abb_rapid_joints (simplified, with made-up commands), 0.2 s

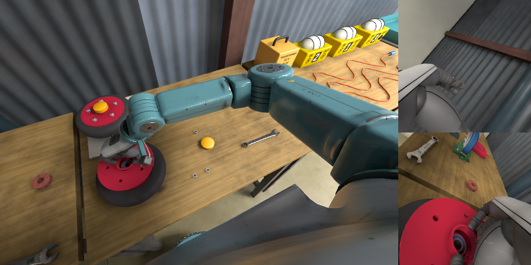R joints 78 18 -89 102 58 -54 23, 422 73 82, -1 0 -100, 40 92 0, 28, tips 16 18 108, 16 77 108, 7 45 63. L joints 32 98 21 133 34 -80 145, 434 438 631, 100 -9 2, -8 -96 -26, 96, tips 15 12 123, 21 -106 124, 4 -106 125. Torso joints 309. Base. Head -25 54. Camera 134 -31 535, 53 -25 -81, -42 -91 0
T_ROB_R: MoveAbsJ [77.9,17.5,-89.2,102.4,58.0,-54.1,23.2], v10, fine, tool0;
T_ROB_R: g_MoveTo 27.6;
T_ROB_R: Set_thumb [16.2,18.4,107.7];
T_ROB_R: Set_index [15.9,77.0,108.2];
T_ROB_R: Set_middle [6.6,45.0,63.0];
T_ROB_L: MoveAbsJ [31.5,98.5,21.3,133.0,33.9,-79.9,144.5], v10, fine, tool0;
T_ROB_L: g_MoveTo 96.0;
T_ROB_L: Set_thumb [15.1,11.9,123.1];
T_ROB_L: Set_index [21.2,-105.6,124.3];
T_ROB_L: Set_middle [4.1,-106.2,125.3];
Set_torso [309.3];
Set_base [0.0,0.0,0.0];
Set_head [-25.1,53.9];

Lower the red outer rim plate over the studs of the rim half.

T_ROB_R: MoveAbsJ [76.8,17.6,-89.6,101.5,58.1,-52.8,22.0], v50, fine, tool0;
T_ROB_R: g_MoveTo 12.7;
T_ROB_R: Set_thumb [16.6,37.0,100.7];
T_ROB_R: Set_index [19.2,57.4,100.9];
T_ROB_R: Set_middle [6.6,45.1,62.9];
T_ROB_L: MoveAbsJ [31.7,98.3,21.3,133.1,33.9,-80.0,144.4], v10, fine, tool0;
Set_base [-0.1,-0.2,0.0];
